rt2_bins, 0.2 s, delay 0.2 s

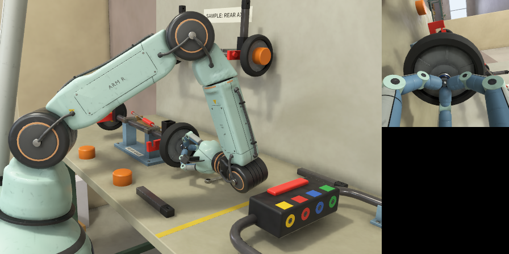R 361 34 101, -1 100 0, 62 1 78, 8, tips 0 -14 133, 10 5 133, -8 4 134. Base. Camera -215 -772 422, 57 78 -25, 81 -59 2

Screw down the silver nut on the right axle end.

0 128 128 128 127 219 128 255 128 131 126 126 126 125 130 127 125 128 128 128
